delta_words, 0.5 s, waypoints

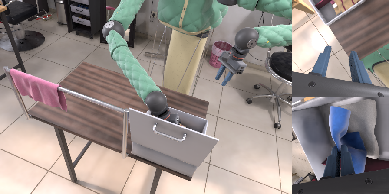R 204 777 561, 50 85 -19, -79 53 29, 5. L 403 582 752, -18 98 -8, -40 0 91, 36. Camera 1653, 7 69 72, 100 -10 0

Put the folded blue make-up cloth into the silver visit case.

R left 13 down 10 away 5 tipaway 0 open 1 L right 0
